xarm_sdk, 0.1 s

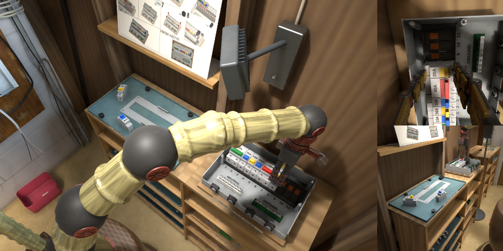R 586 -403 108, 0 0 -100, -100 8 0, 55. Base. Camera 65 -386 919, 51 35 -79, 55 -84 -1
arm.set_servo_cartesian([586.1, -402.5, 108.5, 179.9, -0.3, -94.8])
arm.set_gripper_position(356)
base.move(0.0, 0.0, 0.0)

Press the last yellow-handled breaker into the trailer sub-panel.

arm.set_servo_cartesian([582.5, -389.5, 124.6, 181.6, 0.1, -94.5])
base.move(0.0, 0.1, 0.0)
